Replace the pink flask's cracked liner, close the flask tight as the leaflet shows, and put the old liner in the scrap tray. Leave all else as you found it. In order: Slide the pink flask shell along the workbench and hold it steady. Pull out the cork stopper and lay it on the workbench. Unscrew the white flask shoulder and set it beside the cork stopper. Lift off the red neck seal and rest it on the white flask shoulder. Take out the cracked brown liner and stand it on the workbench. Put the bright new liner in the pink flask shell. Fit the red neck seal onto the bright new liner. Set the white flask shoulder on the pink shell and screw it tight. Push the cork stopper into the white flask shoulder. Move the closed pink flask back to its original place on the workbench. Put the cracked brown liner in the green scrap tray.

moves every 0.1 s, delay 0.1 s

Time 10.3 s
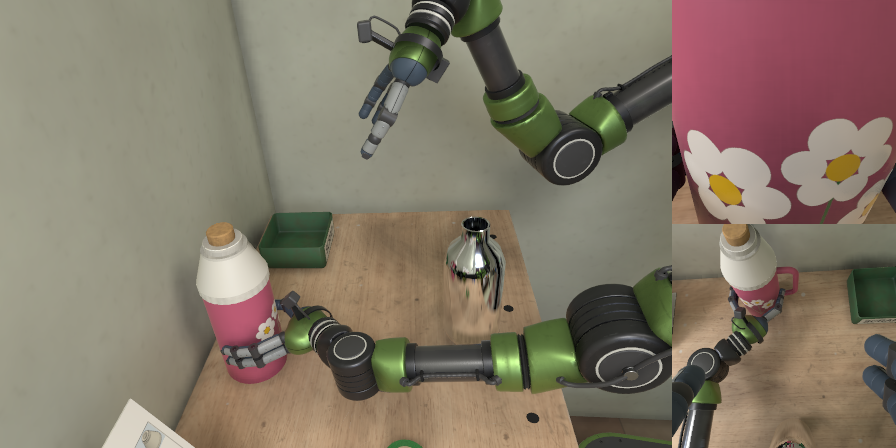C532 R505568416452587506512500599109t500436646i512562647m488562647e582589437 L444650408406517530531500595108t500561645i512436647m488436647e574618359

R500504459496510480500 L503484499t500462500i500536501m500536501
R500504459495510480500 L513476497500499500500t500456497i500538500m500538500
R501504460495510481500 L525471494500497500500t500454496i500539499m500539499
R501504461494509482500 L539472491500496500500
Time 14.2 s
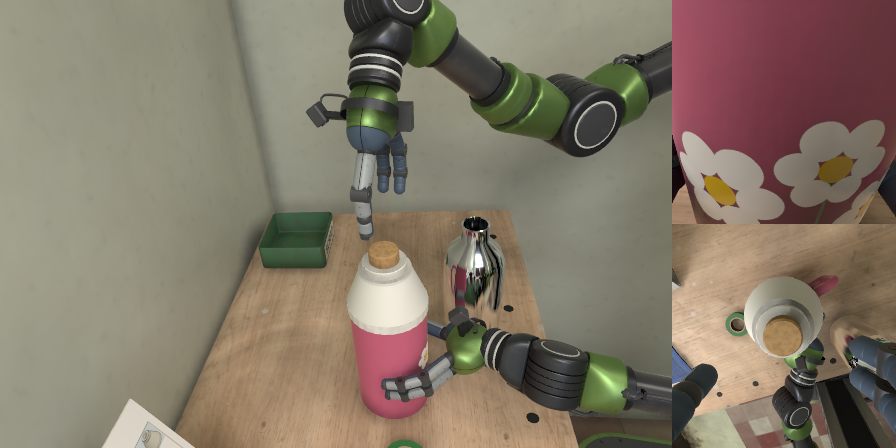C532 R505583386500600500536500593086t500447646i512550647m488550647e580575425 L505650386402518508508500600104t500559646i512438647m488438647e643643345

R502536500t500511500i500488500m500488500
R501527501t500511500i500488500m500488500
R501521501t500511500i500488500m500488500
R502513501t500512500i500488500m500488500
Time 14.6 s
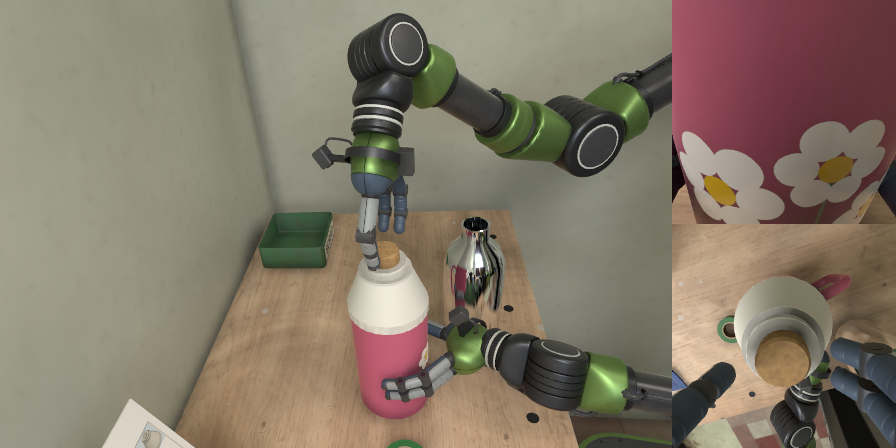C532 R505595386501600500536500593058t500461646i512536647m488536647e582582426 L505650386402518508508500600104t500559646i512438647m488438647e643643345

Rt500512500i500488500m500488500
Rt500512500i500489500m500489500
Rt500510497i500492498m500492498
Rt500522492i500484495m500484495
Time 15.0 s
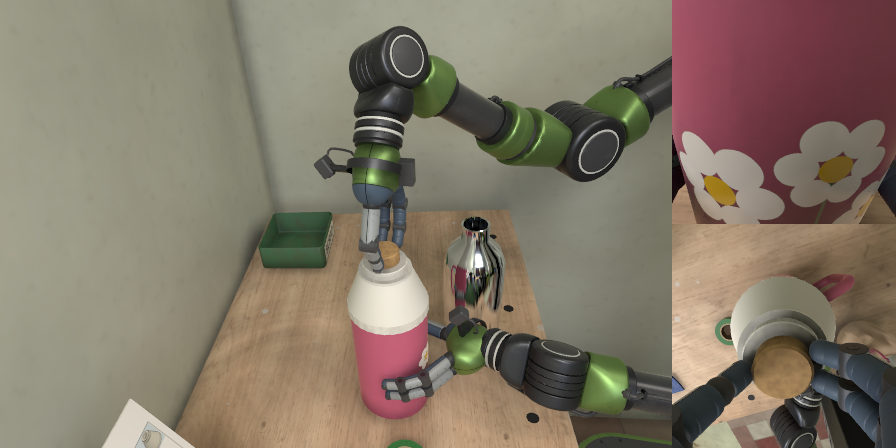C532 R505596386500600500536500593036t500472646i512524647m488524647e582583426 L505650386402518508508500600104t500559646i512438647m488438647e643643345

Rt500532485i500477491m500477491
R501497502t500535482i500473489m500474489
Rt500537481i500470488m500471488
R501494502t500536482
R502491501i500470487
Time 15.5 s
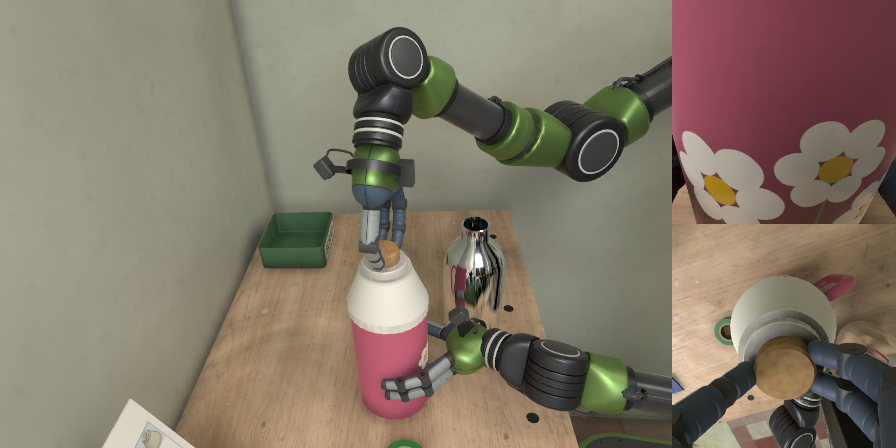C532 R505597386501600500536500593032t500475644i512524646m488523646e582583426 L505650386402518508508501600104t500559646i512438647m488438647e643643345

R502488501
R502484501
R502486501
R502487501
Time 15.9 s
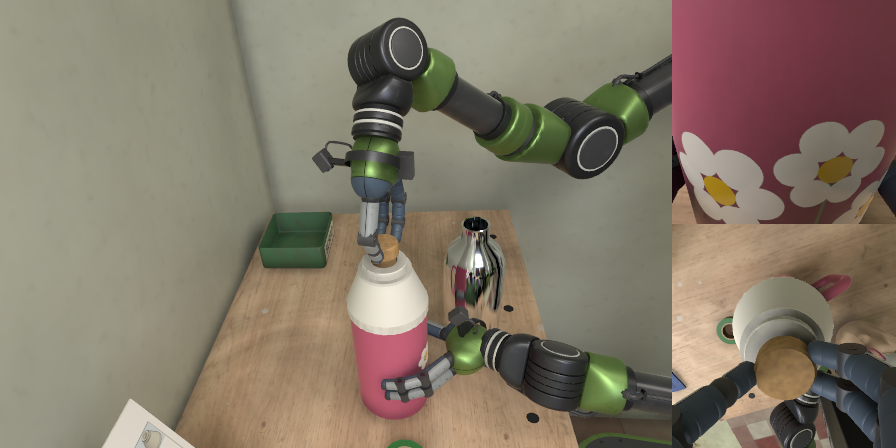C532 R505593386500600500536500593032t500475644i512524646m488523646e582581426 L505650386402518508508500600104t500559646i512438647m488438647e643643345

R502486501
R502485501
R501488501
hold
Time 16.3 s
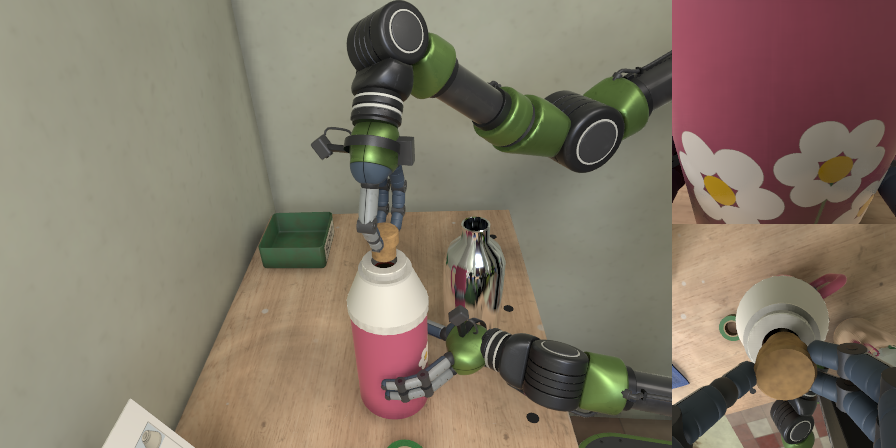C532 R505588386500600500536500593032t500475644i512524646m488523646e581578426 L505650386402518508508500600104t500559646i512438647m488438647e643643345

hold
R502499501
hold
R502499502
R504496513500501501500
R507494527501503501500
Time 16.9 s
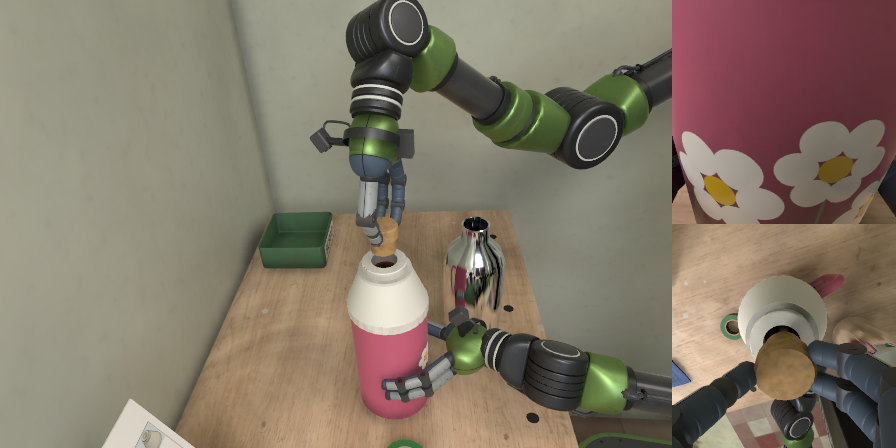C532 R505587387500600500536500593032t500475644i512524646m488523646e581578426 L505650386402518508508500600104t500559646i512438647m488438647e643643345

R512496544501504501500
R516501554500505501500
R519513558500505501500
R519523556500506500500
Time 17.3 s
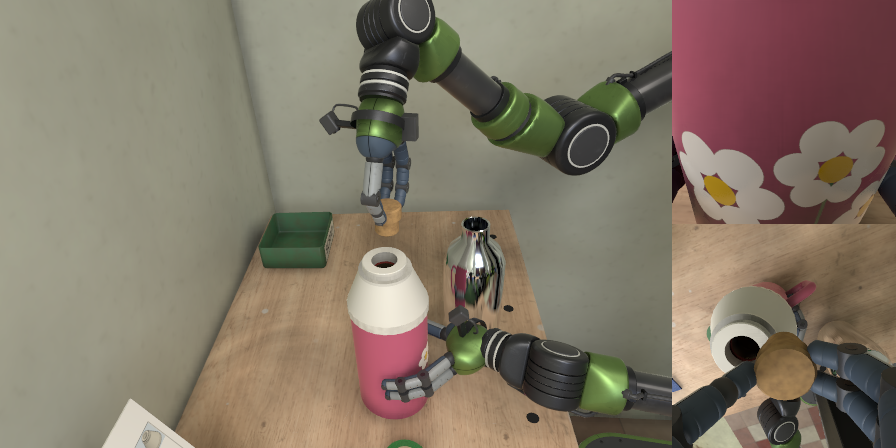C532 R508587401499600500541500591032t500475644i512524646m488523646e582587434 L505650386402518508508500600104t500559646i512438647m488438647e643643345

R520534551501505500500
R519540547501505500500
R519546543501505500500
R518549540500505500500
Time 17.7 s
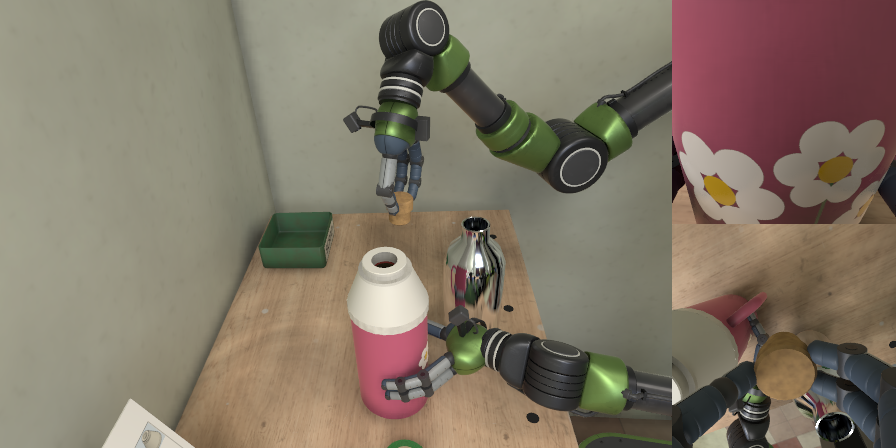C532 R515599419498600501546500589032t500475644i512524646m488523646e589603444 L505650386402518508508500600104t500559646i512438647m488438647e643643345

R518552536500505500500t500535483i500469486m500470487
R517553533500505500500
R516555531501505499500
R515556529500505499500
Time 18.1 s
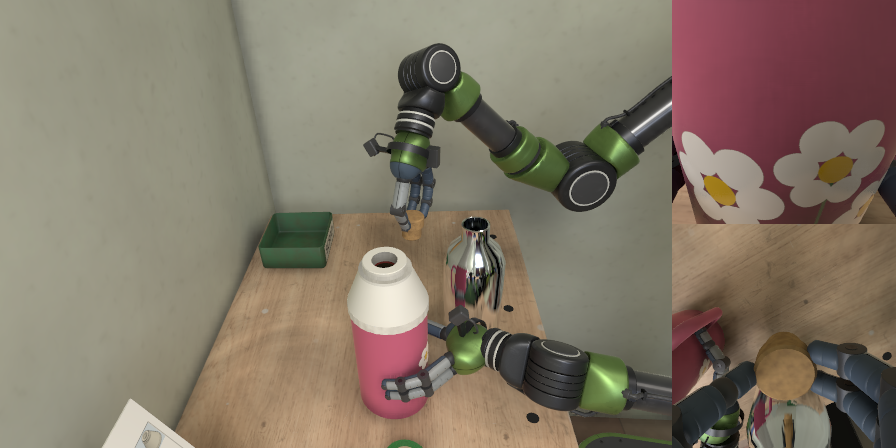C532 R520617432498600501552500586032t500475644i512524646m488523646e600616451 L505650386402518508508500600104t500559646i512438647m488438647e643643345

R515558527500504499500
R514558525500504500500
R512559521500504500500
R510557518500504499500
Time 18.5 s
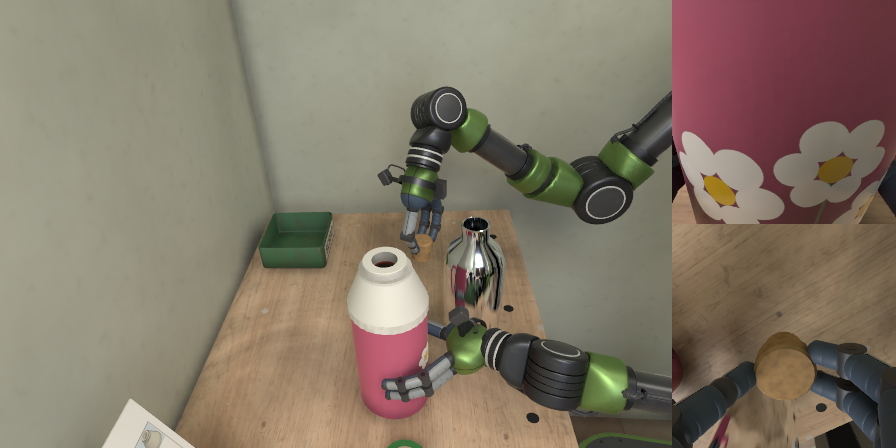C532 R525638441499600501556500583032t500475644i512524646m488523646e612626455 L505650386402518508508500600104t500559646i512438647m488438647e643643345

R507550511500503499500
R505539506500502500500
R503527502
R501518501
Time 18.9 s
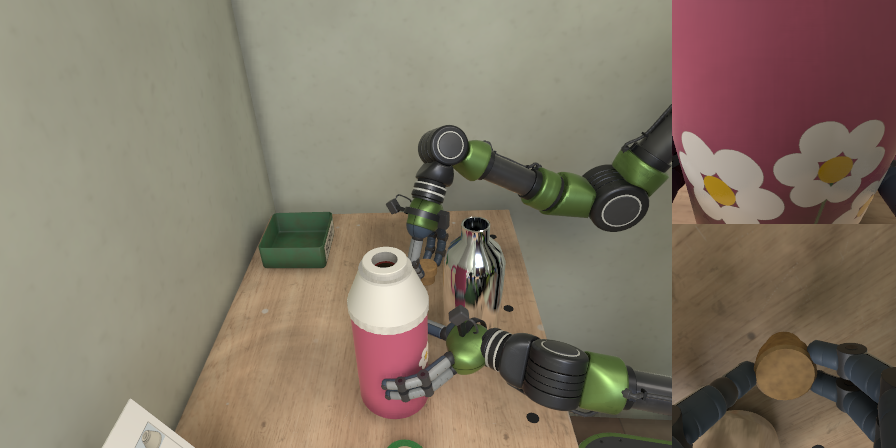C532 R527655445500600501559500581032t500475644i512524646m488523646e619631455 L505650386402518508508500600104t500559646i512438647m488438647e643643345

hold
R501504500
R501500500
hold
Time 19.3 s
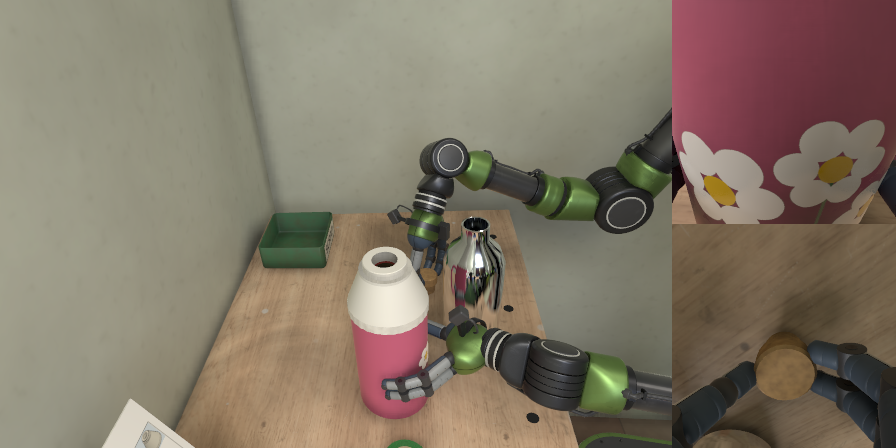C532 R527658445500600501559500581032t500475644i512524646m488523646e619631455 L505650386402518508508500600104t500559646i512438647m488438647e643643345

hold
hold
hold
R500499499
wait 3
R501499500t500527489i500476490m500477491
R501498500t500509498i500491498m500492498
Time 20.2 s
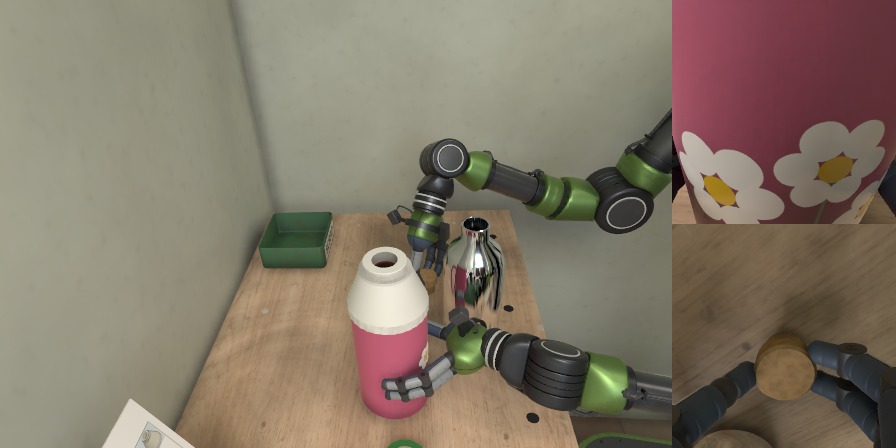C532 R527658445500600501559500581032t500475644i512524646m488523646e619631455 L505650386402518508508500600104t500559646i512438647m488438647e643643345

R501499500t500499500i500501500m500501500
R501498500t500498500i500502500m500502500
R501488500t500498500i500503500m500503500
R501475500t500497500i500504500m500504500
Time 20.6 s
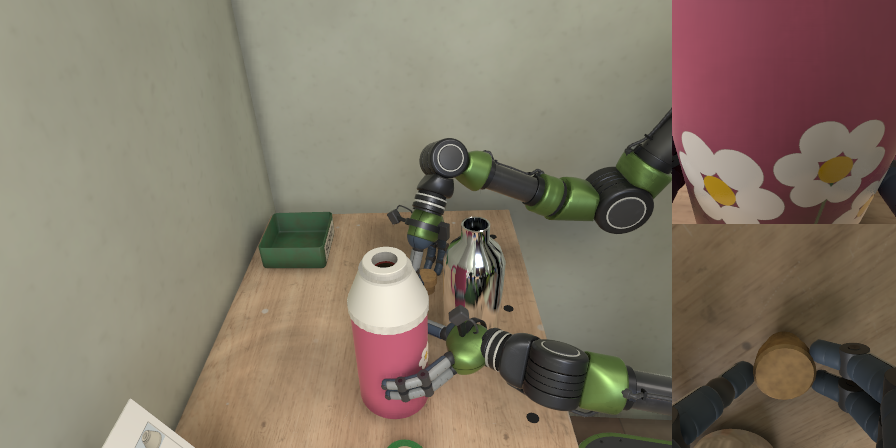C532 R527657445500600501559500581038t500471644i512527646m488526646e619631455 L505650386402518508508500600104t500559646i512438647m488438647e643643345

R499461498500503500500t500487500i500513500m500514500
R496452496500506500500t500479501i500520500m500521500
R491446491500509500500t500474501i500526500m500526500
R486443486500510500500t500473500i500527500m500527500
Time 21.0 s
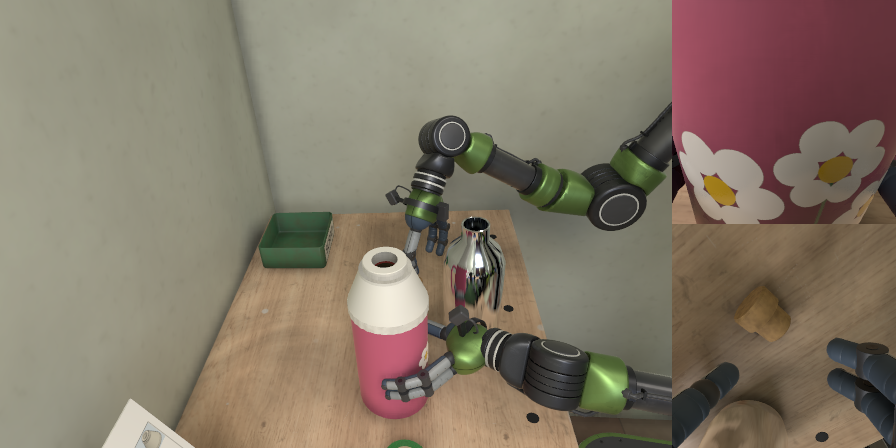C532 R526642444499600501564500577077t500452646i512545647m488546647e613627455 L505650386402518508508500600104t500559646i512438647m488438647e643643345

R481444481500510500500t500476500i500525500m500525500
R478445478500509500500t500485500m500516500
R477447476500508500500t500490500i500511500m500511500
R476448473500507500500i500506500
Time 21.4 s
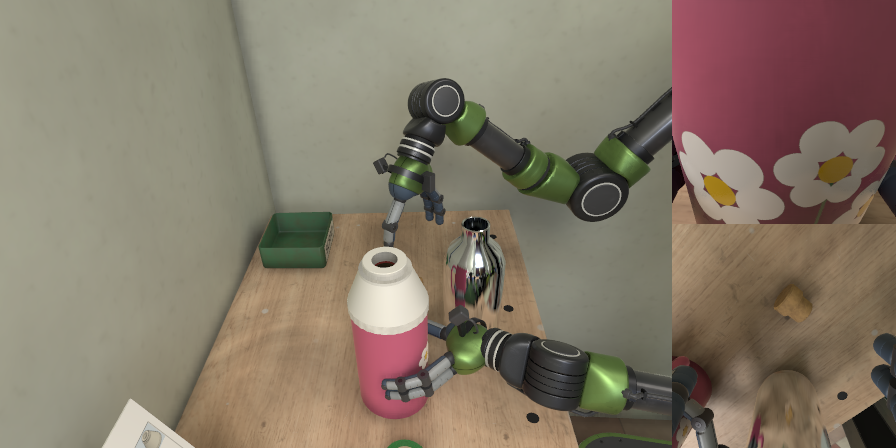C532 R518623437500600501572500569126t500428646i512571647m488571647e601617451 L505650386402518508508500600104t500559646i512438647m488438647e643643345

R476449470500506501500i500503500m500503500
R475450468500504501500
R476453465
R477455463499501500500
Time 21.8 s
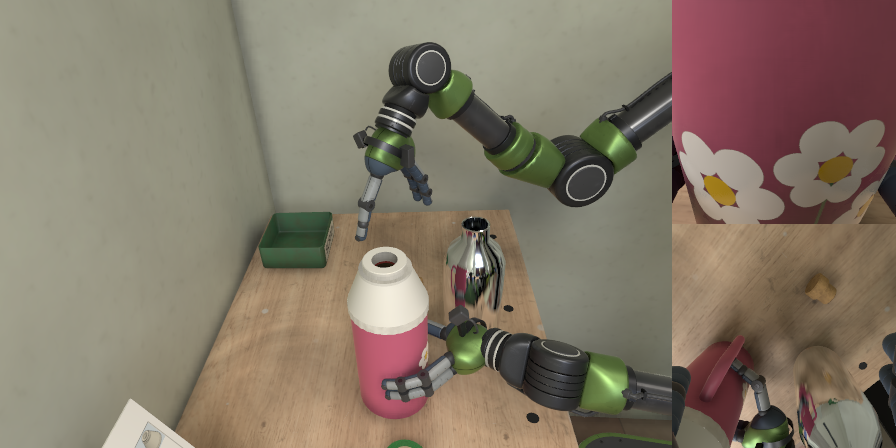C532 R509605425500600501576500565126t500425646i512574647m488574647e590604444 L505650386402518508508500600104t500559646i512438647m488438647e643643345

R479459458
R481463454
R486472448500498501500
R493482444500496501500
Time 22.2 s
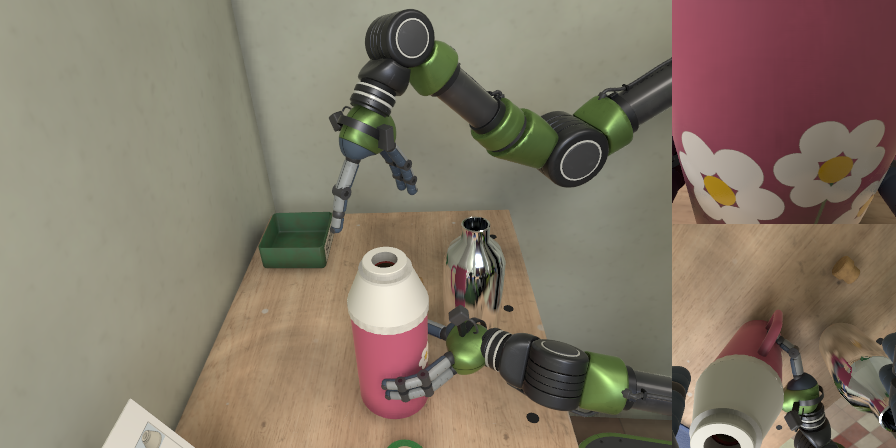C532 R502593409500600500576500565126t500425646i512574647m488574647e582589435 L505650386402518508508500600104t500559646i512438647m488438647e643643345

R502495442499494500500
R509506446499494500500
R511511458499495500500
R510510471499496501500
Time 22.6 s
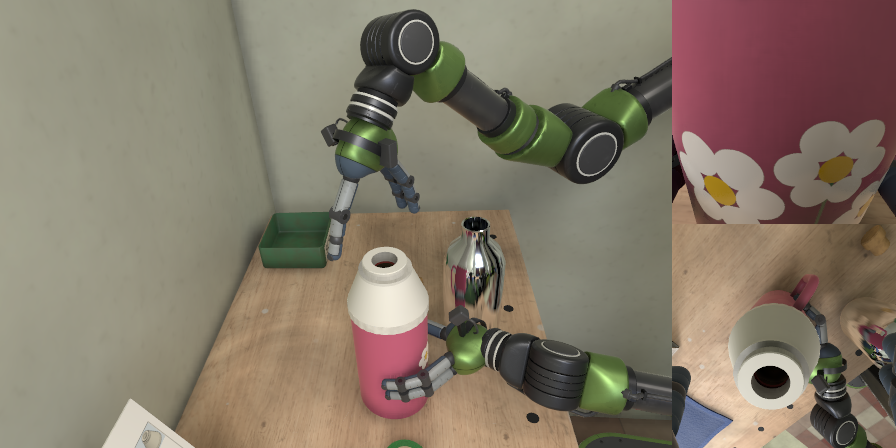C532 R503593390500600500571500570126t500425646i512574647m488574647e584585425 L505650386402518508508500600104t500559646i512438647m488438647e643643345

R507506485
hold
R502501500500500500500
hold
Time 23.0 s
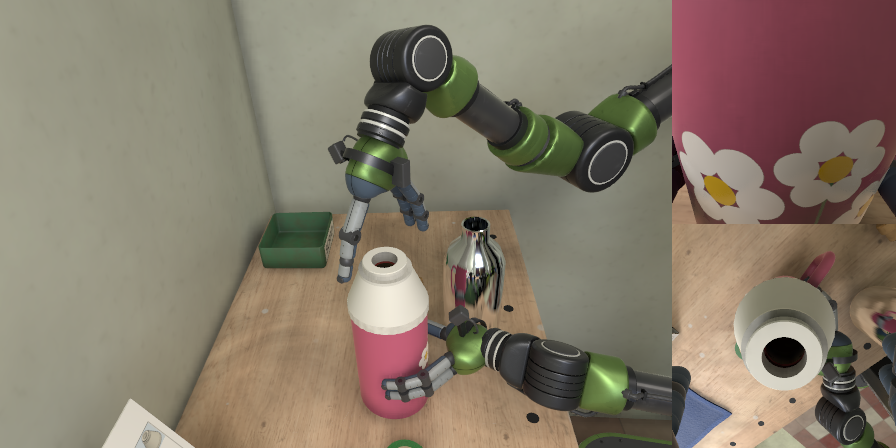C532 R504595386500600500570500571126t500425646i512574647m488574647e585587424 L505650386402518508508500600104t500559646i512438647m488438647e643643345

hold
hold
hold
R502499501
hold
R502499502
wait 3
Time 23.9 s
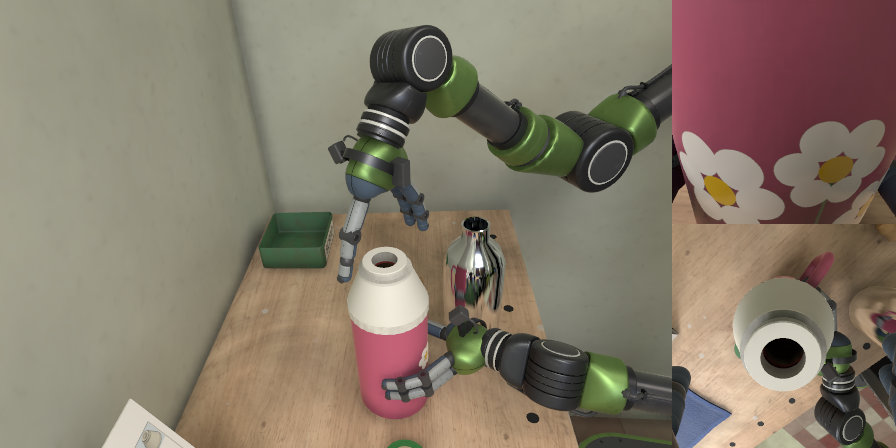C532 R505595387500600500570500571126t500425646i512574647m488574647e585587424 L505650386402518508508500600104t500559646i512438647m488438647e643643345

R502507500500503500500
R502515499500507500500
R502524499500511500500
R501527499500513500500
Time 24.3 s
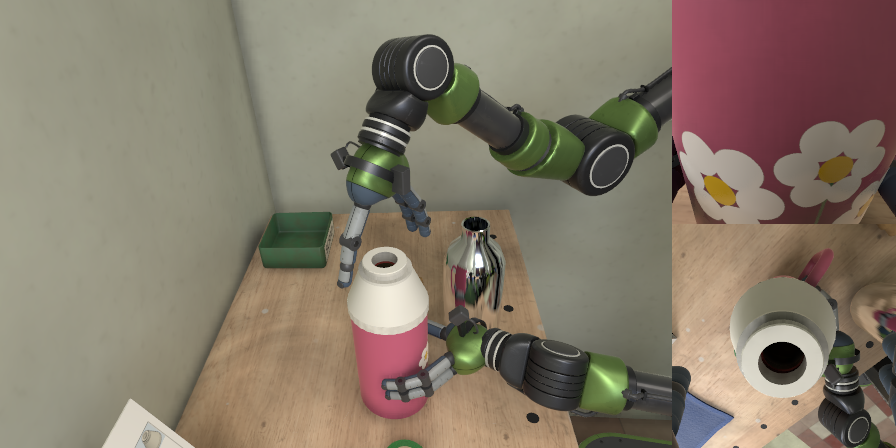C532 R505599386500600500575500566126t500425646i512574647m488574647e586590424 L505650386402518508508500600104t500559646i512438647m488438647e643643345

R501529500500510500500
R501528500500506500500
R501528501500503500500
R501527501
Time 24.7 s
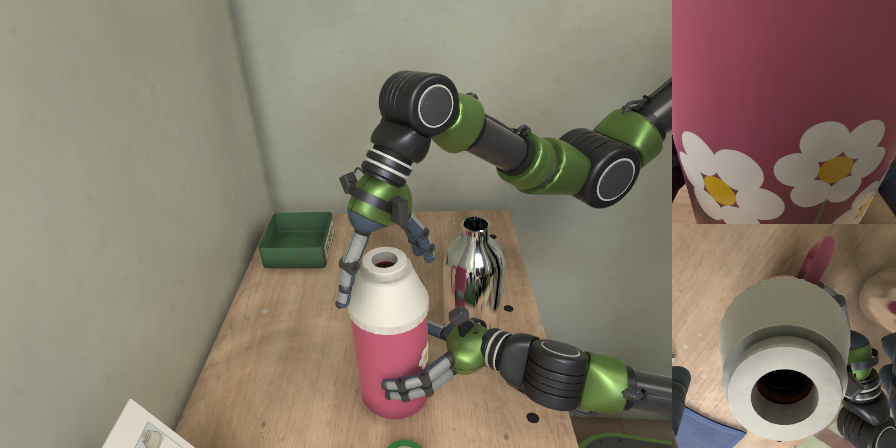C532 R505609386500600500581500559126t500425646i512574647m488574647e589595424 L505650386402518508508500600104t500559646i512438647m488438647e643643345

R501524501
R502520501
R502512501
hold
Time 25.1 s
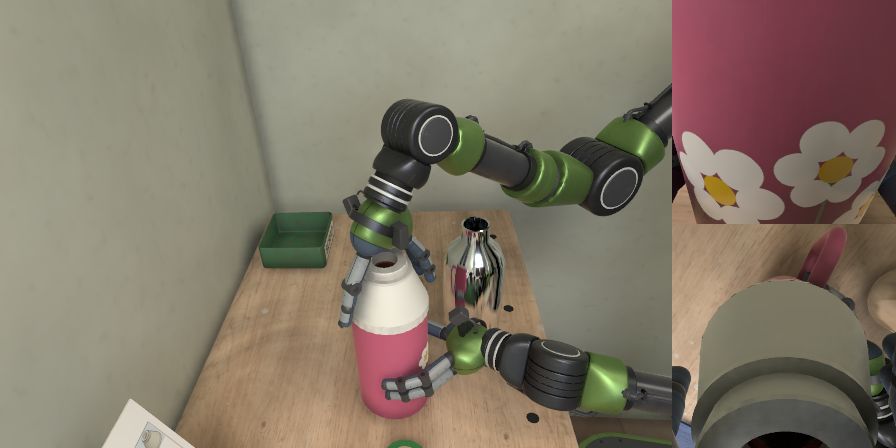C532 R505617386501600500581500558126t500425646i512574647m488574647e591599424 L505650386402518508508500600104t500559646i512438647m488438647e643643345

hold
hold
R501499501501499501500t500504500i500496500m500496500
R500499500501498501500t500512500i500488500m500488500
hold
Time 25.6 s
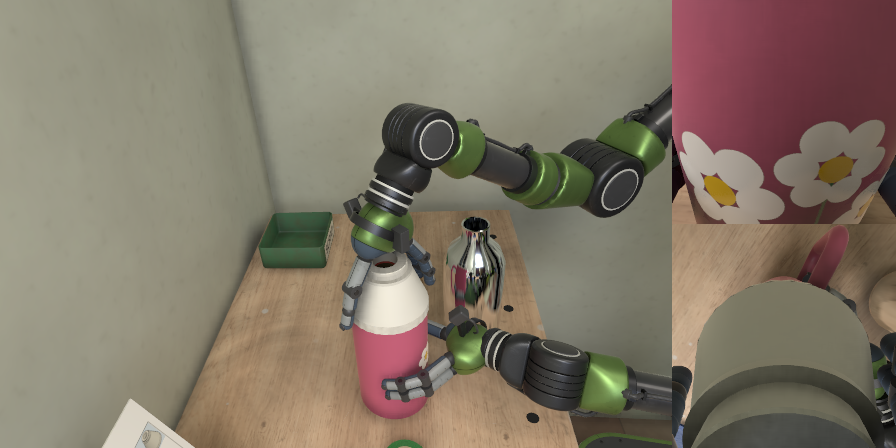C532 R505617386500600501581500559121t500430646i512569647m488569647e592599424 L505650386402518508508500600104t500559646i512438647m488438647e643643345

R501499500500495500500t500510499i500490499m500490499 L501500500500502499500
R501499501500483500500t500503500i500501500m500501500 L501500499500513499500
R501498501500467500500t500515503i500489503m500488503 L500500499500526499500
R502498501500455500500t500533503i500475504m500475504 L500500498500535500500
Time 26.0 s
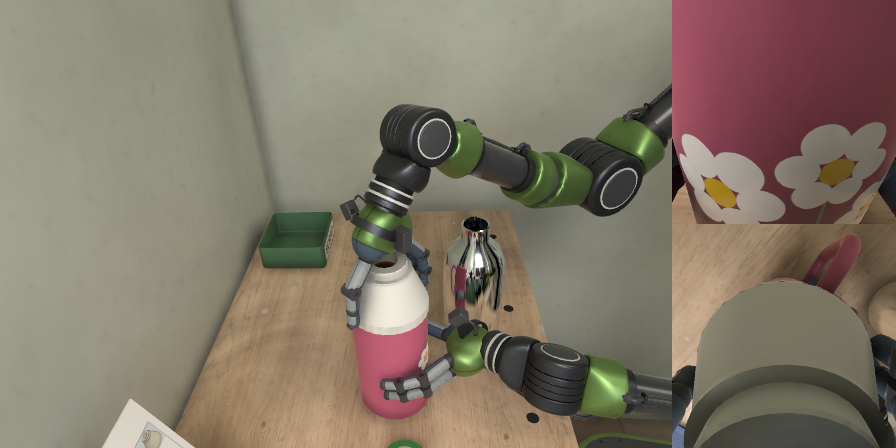C532 R505617386500600501569500572112t500436645i512564647m488565647e590598425 L505650386404519520520500598104t500559646i512438647m488438647e641643346

R502499500500450500500t500546499i500463502m500463502 L499500497501539500500t500454495i500538499m500538499
R502499500499448499500i500464501m500464501 L499500497501541500500
R501499500500447499500t500546497i500463500m500462500 L498500496500541500500
R501499500500447499500 L497500497500541500500
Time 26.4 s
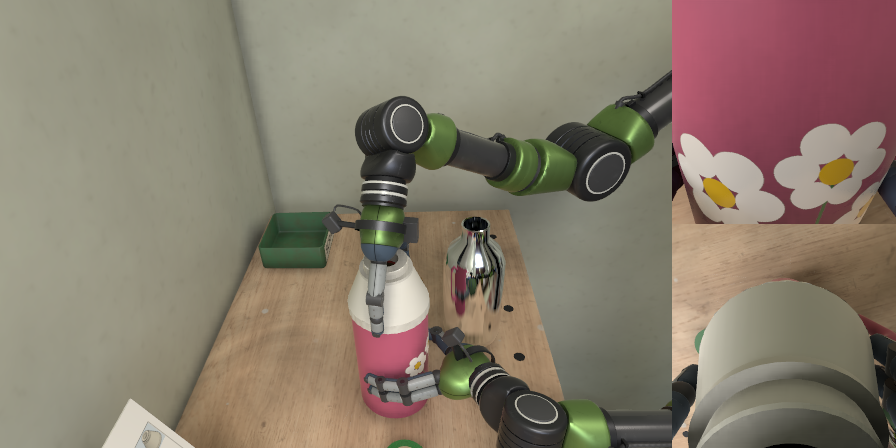C532 R505617386500600501514499599108t500438646i512563647m488563647e585590428 L506650386422518560561500579104t500559646i512438646m488438647e624643346

R501499500500450500500 L497500497500538500500
R502499501499465500500 L499500498500528500500
hold
hold
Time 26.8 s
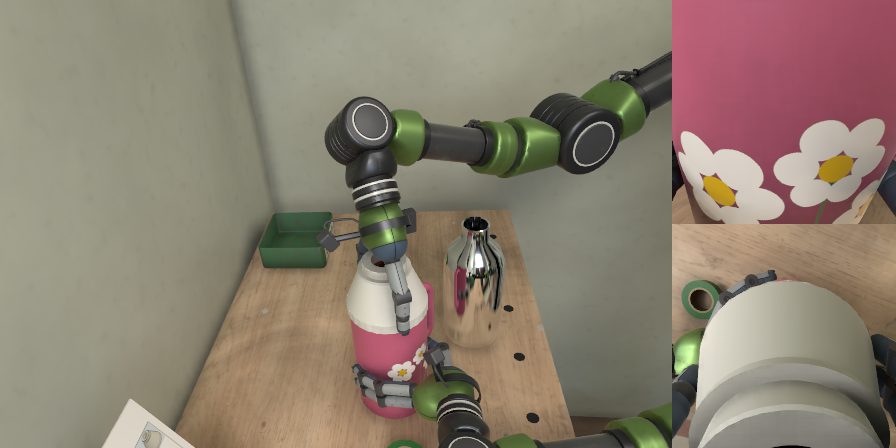C532 R504617386499600500468500595108t500438646i512563647m488563647e581580427 L505650386447517583584500554104t500559646i512438646m488438646e606638342

hold
hold
R502500500500501500500t500535500i500471502m500471502
R502500500500502500500t500512502i500490502m500490502
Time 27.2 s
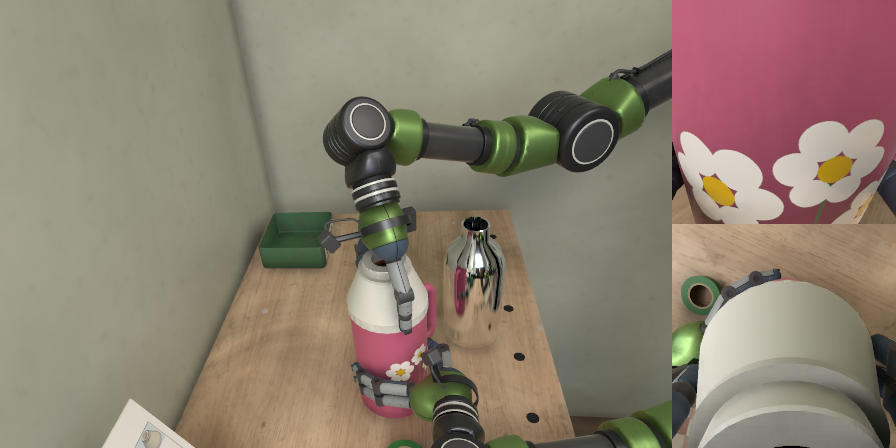C532 R505617386499600500468500595108t500438646i512563647m488564647e581579427 L505650386448518584585500553104t500559646i512438646m488438647e605638342

Rt500499500i500501500m500501500
R502499501500505500500t500498500i500502500m500502500 L502500500500499499500
R502499501500518500500t500497500i500502500m500502500 L502500501500488499500
R502499501500533500500t500496501i500503501m500503501 L503500502500475500500
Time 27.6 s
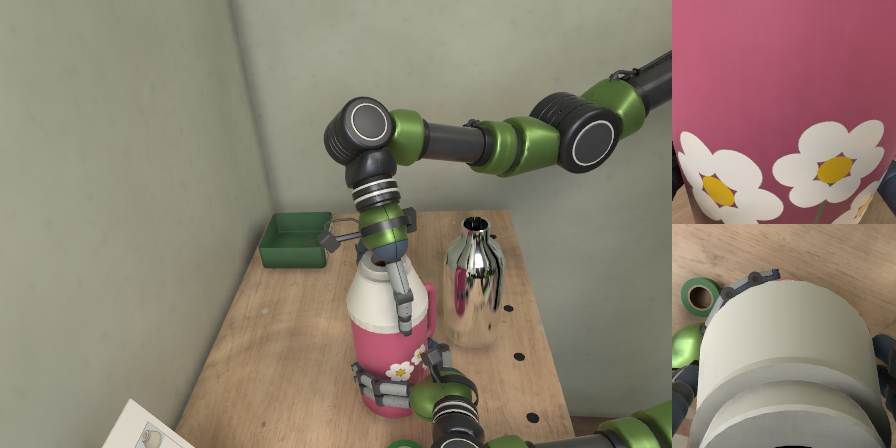C532 R504617386500600501475499597114t500435646i512567647m488567647e581581427 L505650386446518582583500555104t500559646i512438647m488438647e607639343

R502500501500545500500t500489500i500507500m500507500 L504500503500465500500
R502499501499550500500i500506500 L505500503500461500500
R501499501499552501500t500494499 L504500503500460499500
R500499501500552501500 L503500503500460500500
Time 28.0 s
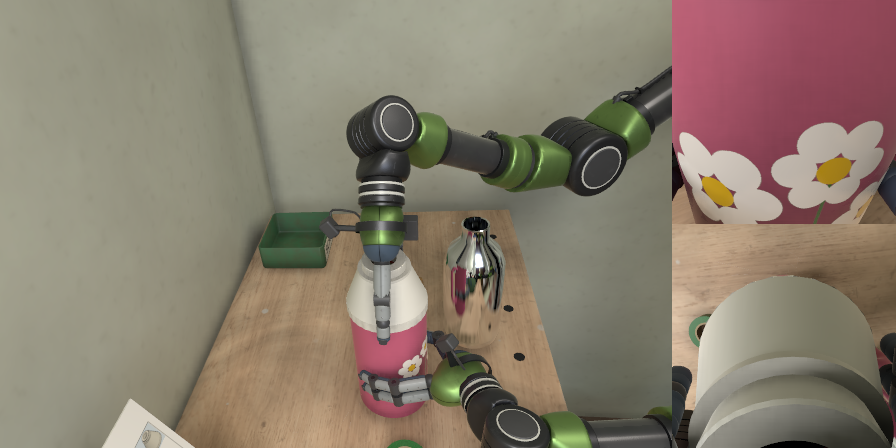C532 R505617386500600500532500595126t500425646i512574647m488574647e587593427 L505650387417518552553500585104t500559646i512438647m488438647e629643346

R500499501500552501500 L503501503500460500500
R501499500500549501500 L503500502500462500500
R501499500499534501500 L504500500500473500500
L503500500500485501500
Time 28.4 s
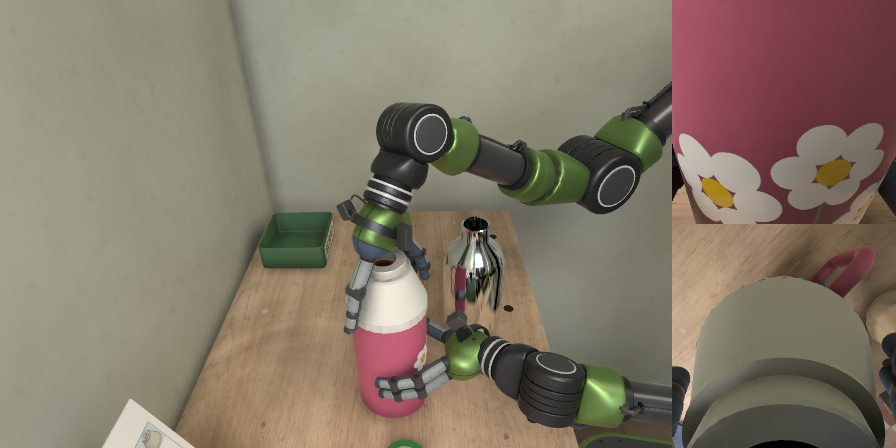C532 R505617386499600500578500562126t500425645i512574647m488574647e591599425 L505650387403519513513500599104t500559646i512438647m488438647e642643346

R500500501500505500500
R501500501
L501500500500499500500
Rt500505500i500496500m500496500
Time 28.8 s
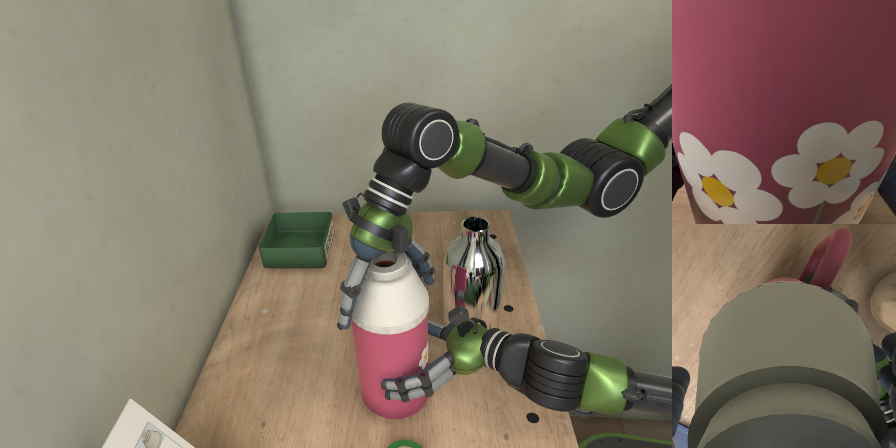C532 R504617386500600500581500558126t500425645i512574647m488574647e592599424 L505650386402518509509500600104t500559646i512438647m488438647e643643345

R502499500500499500500t500512500i500488500m500488500
R501499500500496500500t500512500m500488500 L501500500500501500500
R501499501500482500500t500511499i500490499m500489499 L501500499500512499500
R501499501500466500500t500502500i500501500m500501500 L500500498500525499500
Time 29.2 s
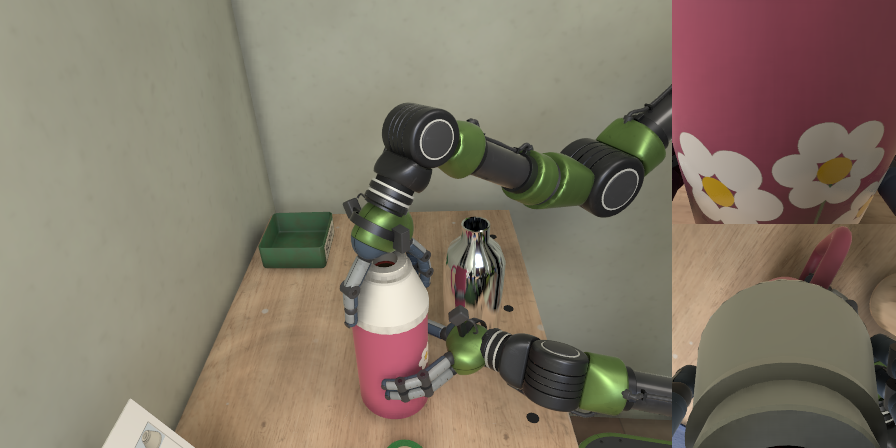C532 R505617386500600500577500564112t500435645i512564647m488564646e591599425 L505650386402518512512500599104t500559646i512438646m488438647e642643346

R501498501500454500500t500516504i500489503m500488503 L500500497500535500500
R501498500500449500500t500535503i500475504m500475504 L500500497501539500500
R502499501500448500500t500547498i500463501m500463501 L500500497501540500500
R502499501500448499500i500464501 L499500497500540500500
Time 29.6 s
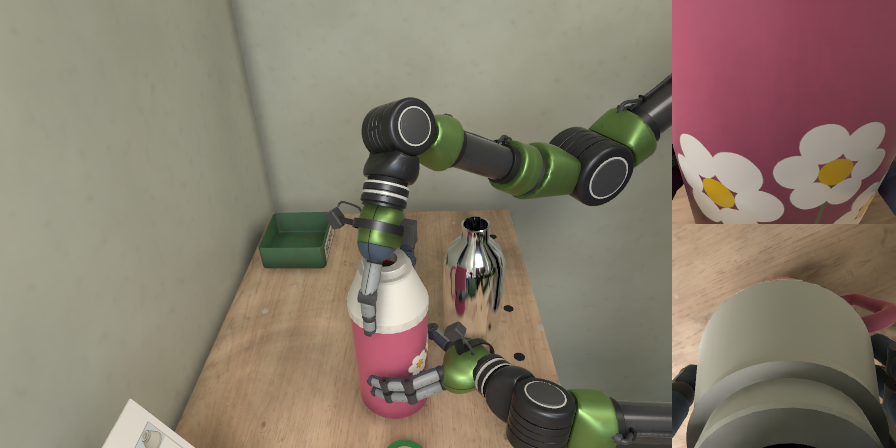C532 R505617386499600501529500596109t500438646i512563647m488563647e587593427 L505650386416518551552500585104t500559646i512438646m488438646e629643346

R502499501500448499500t500546496i500463500m500462500 L499500497500540500500
R502499501500451499500t500546497i500462500 L498500497500538500500
R502499500500466500500 L499500497500528500500
R502499500500482500500
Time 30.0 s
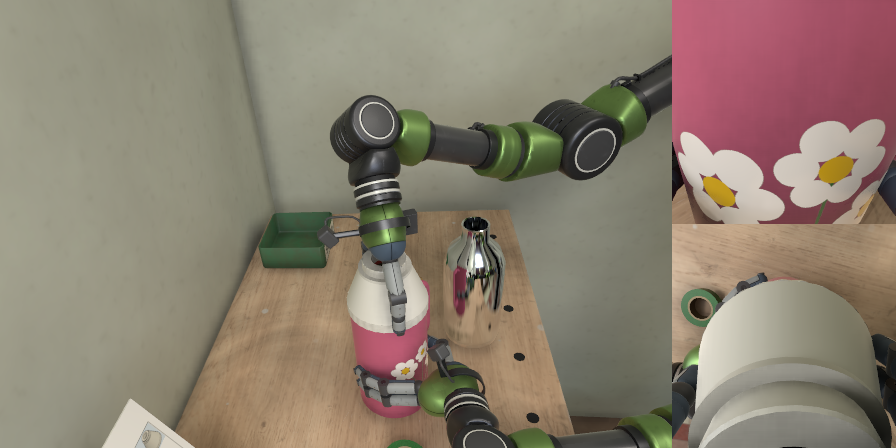C532 R505617386500600500473499596108t500438646i512563647m488563647e581580427 L505650386444517581583500556104t500559646i512438646m488438646e608639343

hold
hold
hold
R502499501500501500500t500535500i500471502m500471502
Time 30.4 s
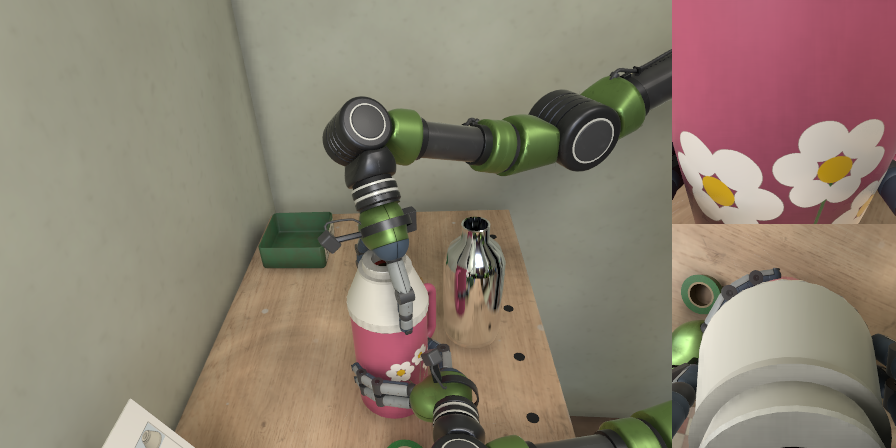C532 R505617386500600501468499595108t500438646i512563647m488563647e581579427 L505650386448518584585500553104t500559646i512438646m488438646e605638342

R502499501500502500500t500512502i500490502m500490502
R502499501500503500500t500499500i500501500m500501500
R502499501500505500500t500498500i500502500m500502500 L502500501500499499500
R501499501500518500500t500497500i500503500m500503500 L502500502500488499500
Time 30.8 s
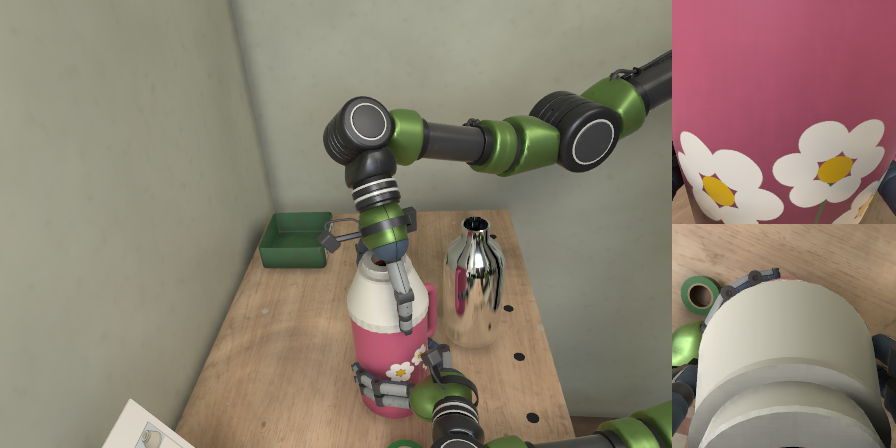C532 R505617386500600501471499596113t500436645i512566647m488566647e581580427 L505650386448518584585500553104t500559646i512438646m488438646e605638342

R501499501500533500500t500497500i500504500m500504500 L503500503500475500500
R502499501500545501500t500489500i500507500m500508500 L504500503500465500500
R502498501499549501500t500491500m500506500 L505500503500461500500
R502499501499551501500 L504500503500460499500
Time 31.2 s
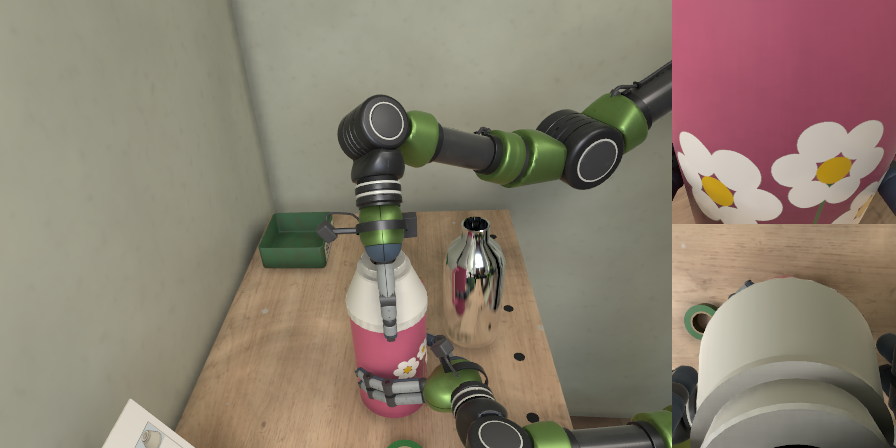C532 R505617386500600501516499599126t500426645i512573647m488574647e585591427 L505650387423518562563500578104t500559646i512438646m488438647e623643346

R500500501499552501500 L503500503500460499500
R500500501500552500500 L502500502500460500500
R500500500500549500500 L503500502500462500500
R501499500500534501500 L504500501500473501500
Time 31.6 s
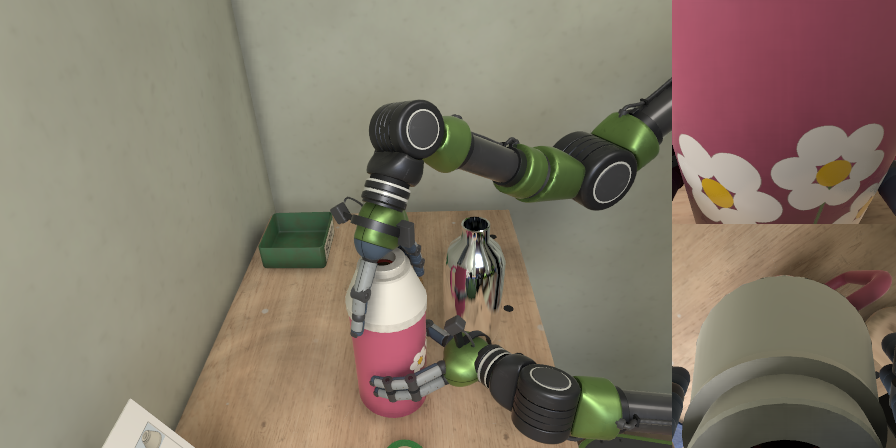C532 R504617386500600500571499570126t500425645i512574647m488574647e590598425 L505650387404519521521500598104t500559645i512438646m488438647e640643346

R501499500500517501500
hold
R501500501500501500500 L501500500500498500500
hold
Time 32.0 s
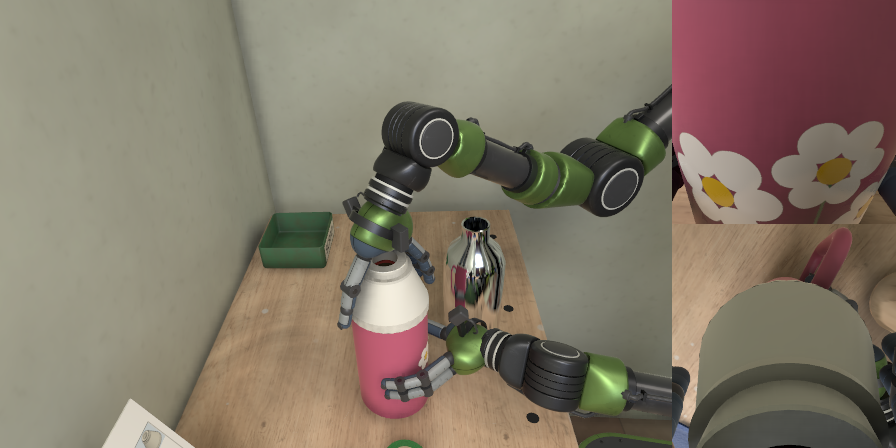C532 R504617386500600500581500558126t500425645i512574647m488574647e591599424 L505650387402518509510500600104t500559646i512438646m488438647e643643346

hold
R502499500500499500500t500505500i500496500m500496500
R502499500500496500500t500513500i500488500m500488500 L501500499500501500500
R502499501500482500500t500512500m500489500 L501500499500512500500
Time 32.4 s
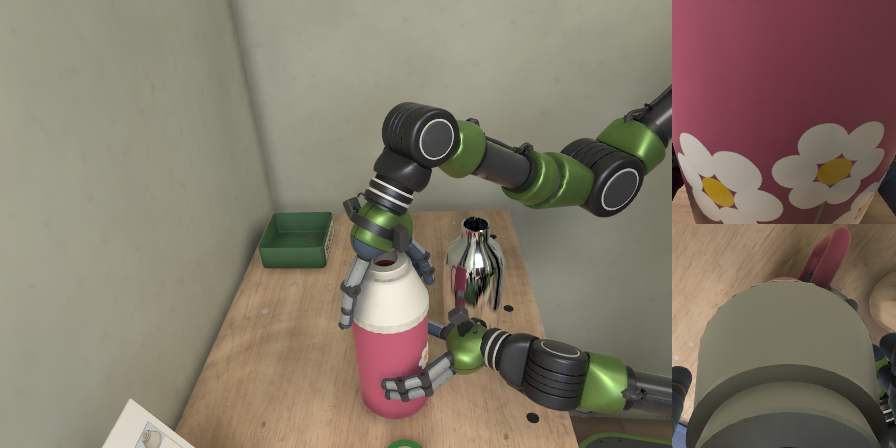C532 R505617386500600500580500560121t500431646i512568647m488569647e591599424 L505650386402518509509500600104t500559646i512438646m488438647e643643346

R501499501500466500500t500511500i500490499m500489499 L500500498500525500500
R501499501500454500500t500502501i500501500m500501500 L500500497500535500500
R501498500500449500500t500518503i500490502m500490502 L500500496500539500500
R501498501500448500500t500535502i500475504m500476504 L500500497500540500500
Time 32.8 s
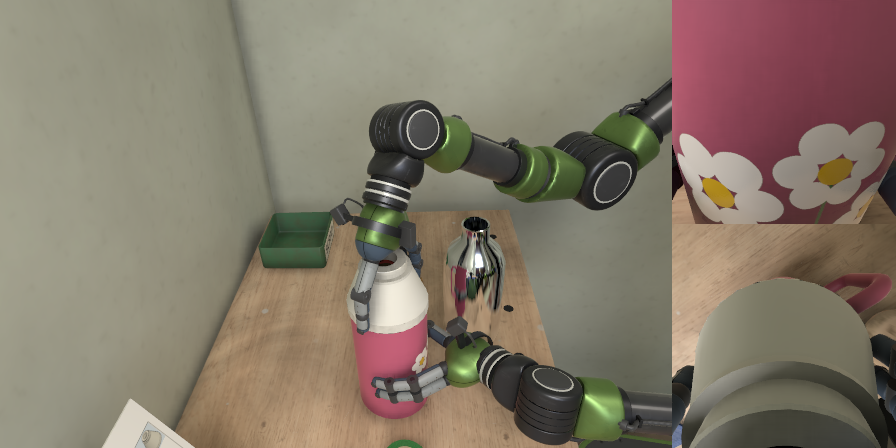C532 R505617386500600501544500590111t500436646i512564647m488564647e588595427 L505650386411518541542500591104t500559646i512438646m488438646e634643347

R501498501500448500500t500547497i500463502m500463502 L499500497500540500500
R502498501500448499500 L499500497500540500500
R502498501500451499500t500546496i500461500m500461500 L500500497500538499500
R502498500499466500500 L501499497500527499500
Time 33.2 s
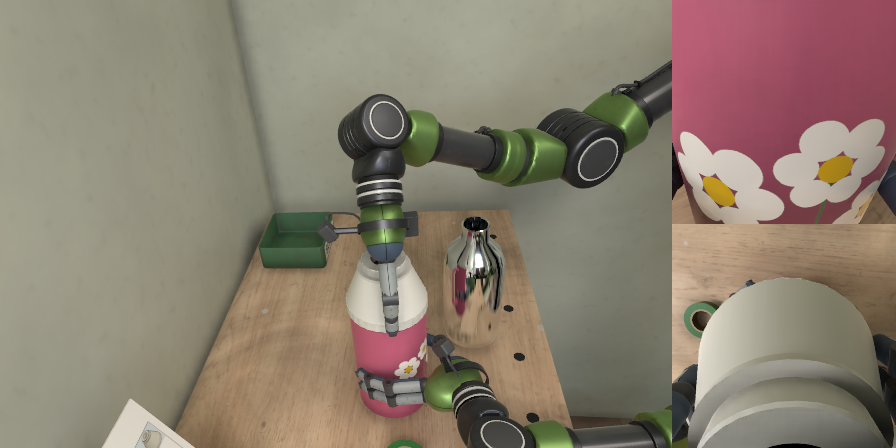C532 R505617386500600501483499599108t500439646i512564647m488564647e582583427 L505650386438518577578500563104t500559646i512438646m488438646e612640344

R502498500499483500500
R503498501500495500500
hold
L503499501500502500500
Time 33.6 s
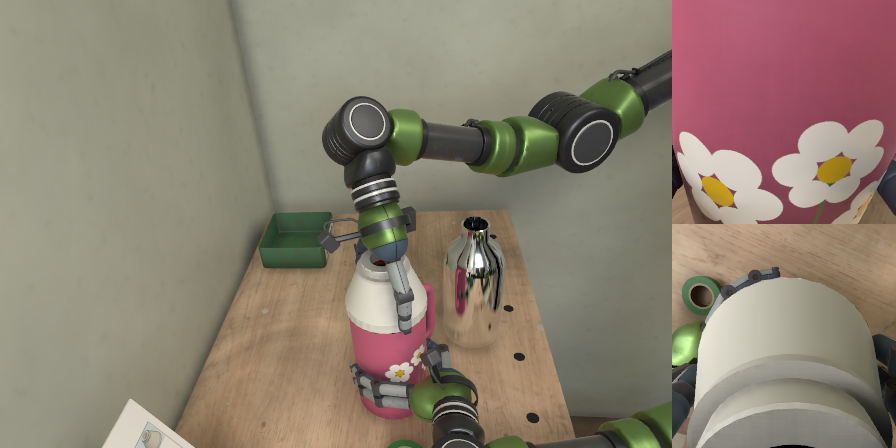C532 R505617386500600501468499595108t500439646i512564647m488563647e581580427 L505650386447518583585500553104t500558646i512438646m488437646e606638342

hold
hold
hold
hold
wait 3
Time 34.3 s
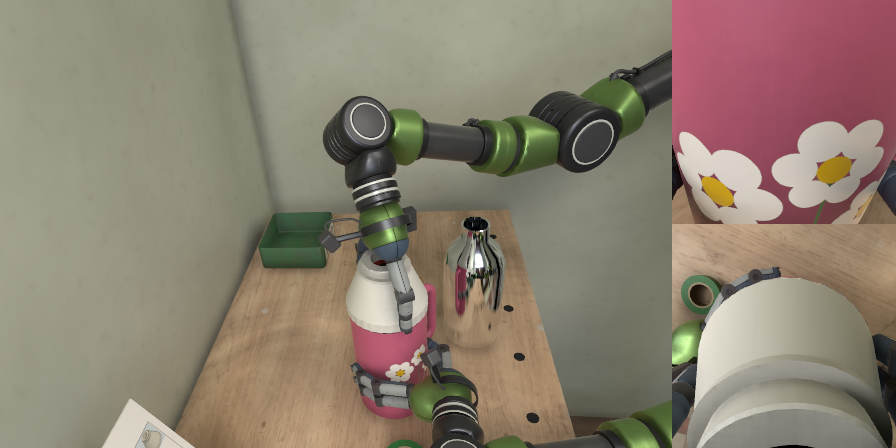C532 R505617386500600501468499595108t500438645i512564647m488563647e581579427 L505650386448518584585500553104t500558646i512438646m488438646e605638342

Rt500524501i500480502m500481502
R502498501500501500500t500499500i500500501m500500501
R502498501500502500500t500499500i500501500m500501500
R502498501500505500500t500498500i500503500m500503500 L502500501500498500500
R502498501499518500500t500497500i500503500m500503500 L503500502500487500500
R502498501499532500500t500491500i500508500m500508500 L504500503500475499500
